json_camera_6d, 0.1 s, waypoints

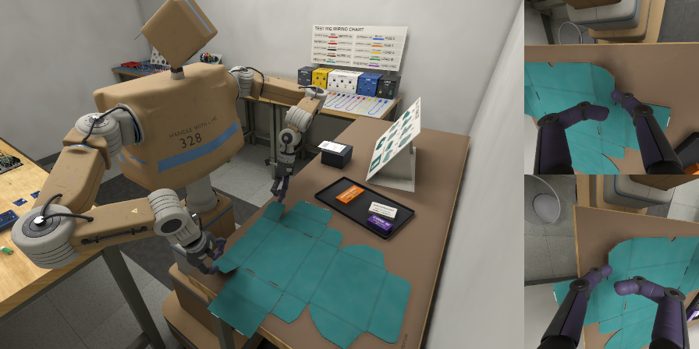R -133 264 808, 23 62 75, 51 -73 45, 2, tips 0 -7 150, 0 11 108. L 66 91 1052, -14 95 29, 54 -17 83, 2, tips 0 7 150, 0 -12 108. Base. Camera 719, -5 -83 -55
{"right": {"position": [-0.133, 0.264, 0.808], "rotation": [-0.829, -0.278, 0.485, 0.511, -0.730, 0.454], "gripper": 0.002, "thumb": [0.000, -0.007, 0.150], "index": [0.000, 0.011, 0.108]}, "left": {"position": [0.066, 0.091, 1.052], "rotation": [-0.832, -0.272, 0.484, 0.536, -0.170, 0.827], "gripper": 0.002, "thumb": [0.000, 0.007, 0.150], "index": [0.000, -0.012, 0.108]}, "base": [0.000, 0.000, 0.000]}

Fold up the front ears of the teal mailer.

{"right": {"position": [-0.114, 0.230, 0.822], "rotation": [-0.830, -0.277, 0.484, 0.508, -0.735, 0.449], "gripper": 0.000, "thumb": [0.000, 0.004, 0.144], "index": [0.000, 0.011, 0.108]}, "left": {"position": [0.045, 0.091, 1.016], "rotation": [-0.831, -0.274, 0.484, 0.536, -0.165, 0.828], "gripper": 0.000, "thumb": [0.000, -0.004, 0.145], "index": [0.000, -0.012, 0.108]}, "base": [0.001, -0.001, 0.001]}
